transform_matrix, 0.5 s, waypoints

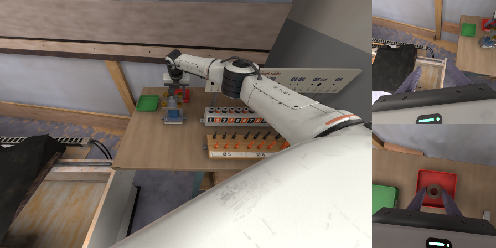R 712 -269 19, 28 -15 -95, -47 -88 0, 53. L 449 310 325, 49 -9 -86, -17 -99 1, 85. Base. Head -26 50. Camera 138 -34 489, 58 -29 -77, -45 -90 0
right matrix: 0.840 -0.468 0.276 0.712 -0.445 -0.884 -0.145 -0.269 0.312 -0.001 -0.950 0.019; gripper: 0.053
left matrix: 0.853 -0.168 0.494 0.449 -0.142 -0.986 -0.090 0.310 0.502 0.007 -0.865 0.325; gripper: 0.085
base: 0.000 0.000 0.000
head: -0.462 0.874

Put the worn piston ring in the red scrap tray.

right matrix: 0.841 -0.468 0.273 0.711 -0.445 -0.884 -0.147 -0.269 0.310 0.002 -0.951 0.037; gripper: 0.061
left matrix: 0.853 -0.168 0.493 0.450 -0.142 -0.986 -0.090 0.310 0.501 0.007 -0.865 0.325
